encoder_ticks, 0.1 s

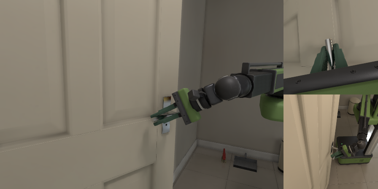R joints -71 185 -58 -70 -3, 498 687 1013, 86 7 -50, 50 -11 86, 17. Torso joints 641. Camera 223 1337 1228, 45 -88 -18, -89 -46 2
1238,185,1389,1256,2008,17,641

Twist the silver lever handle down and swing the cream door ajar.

1238,184,1394,1262,1995,0,642
